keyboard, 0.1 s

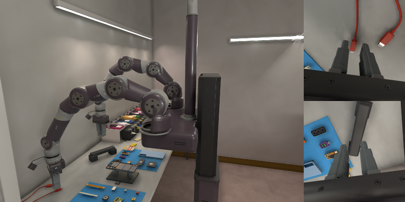R -322 443 1164, 0 100 0, -89 0 45, 25. L -465 571 837, 0 100 0, -59 0 80, 24. Base. Camera 1408, 0 20 98, 100 1 0

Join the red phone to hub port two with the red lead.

L> f8 s1
